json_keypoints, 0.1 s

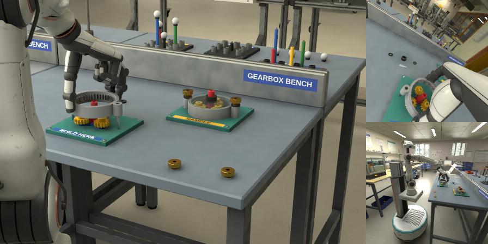R 500 256 82, 2 2 -100, 99 -14 2, 118, tips 22 -3 177, 33 138 180, 9 134 178, -15 60 80, -31 60 72. Base. Camera -458 -687 536, 76 53 -36, 57 -82 0
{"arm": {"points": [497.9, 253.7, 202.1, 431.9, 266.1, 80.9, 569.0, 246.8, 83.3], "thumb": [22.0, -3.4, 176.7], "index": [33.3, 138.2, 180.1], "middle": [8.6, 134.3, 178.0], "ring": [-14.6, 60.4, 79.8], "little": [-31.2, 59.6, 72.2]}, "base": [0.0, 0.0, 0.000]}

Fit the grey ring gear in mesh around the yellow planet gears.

{"arm": {"points": [497.7, 253.7, 197.2, 439.1, 265.1, 76.1, 561.6, 247.9, 78.4], "thumb": [22.5, 20.7, 178.5], "index": [33.1, 133.9, 180.9], "middle": [8.5, 122.1, 177.7], "ring": [-14.9, 60.8, 79.8], "little": [-30.4, 59.3, 72.8]}}
